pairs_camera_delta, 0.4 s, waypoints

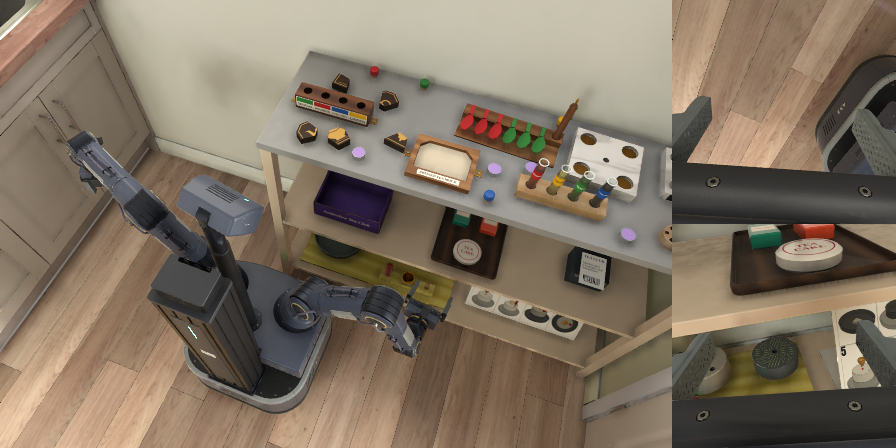R 328 232 1672, 49 -63 60, 87 43 -25, 110. L -738 -114 1635, -1 51 86, 100 -2 2, 110. Base. Camera 2045, 1 -51 -86

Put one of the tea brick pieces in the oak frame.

R: position x=-13 y=+79 z=+130 rotation rx=+0.9 ry=-0.3 rz=-1.4 | L: position x=+0 y=+0 z=+0 rotation rx=+0.1 ry=-0.1 rz=+0.0 | base forward=+0 left=+0 turn_left=+0.0
